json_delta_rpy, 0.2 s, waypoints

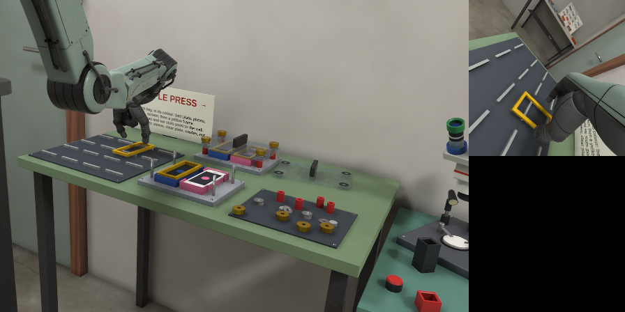R 642 117 53, 26 -5 -97, 18 98 0, 41, tips 19 15 149, 19 97 150, 8 53 90, -14 48 79. Camera -491 -542 431, 91 27 -31, 31 -95 8

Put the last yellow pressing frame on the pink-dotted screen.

{"arm": {"position": {"x": 0.1, "y": 0.0, "z": -9.1}, "thumb": {"thumb_x": 0.0, "thumb_y": 0.1, "thumb_z": 0.0}, "index": {"index_x": 0.0, "index_y": -0.6, "index_z": 0.0}, "middle": {"middle_x": 0.0, "middle_y": 0.0, "middle_z": 0.1}, "ring": {"ring_x": 0.0, "ring_y": 0.0, "ring_z": 0.1}}}
